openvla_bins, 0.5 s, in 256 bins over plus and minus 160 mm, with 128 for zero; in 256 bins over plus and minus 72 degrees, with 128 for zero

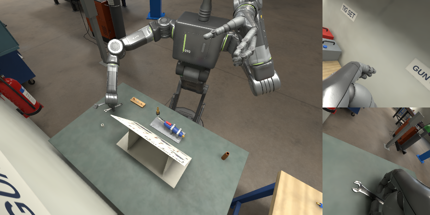R -356 5 1114, 3 62 78, -49 -67 55, 7, tips 17 30 105, 18 62 106, 6 43 70, -10 40 62, -21 39 56. L 165 -172 416, -84 55 -5, -47 -67 57, 96, tips 15 12 123, 21 -106 124, 4 -106 125, -13 -107 122, -28 -104 102. Base. Camera 878, 1 -62 -79

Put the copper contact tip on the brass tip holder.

132 114 113 129 124 124 21 128 129 128 128 128 127 128 128 130 128 128 130 128 128 130 128 128 128 128 128 128 255 128 128 128 128 128 128 128 128 128 128 128 128 128 128 128 128 128 128
